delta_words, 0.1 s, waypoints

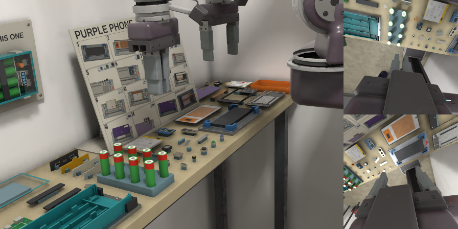R 109 195 1073, 1 100 0, 76 -1 66, 79. L -39 198 784, 0 100 0, 55 0 83, 12. Base. Camera 394, -2 31 95, 100 7 0

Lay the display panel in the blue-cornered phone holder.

R left 8 away 14 cw 9 L right 18 down 26 away 42 tipaway 0 B500500500
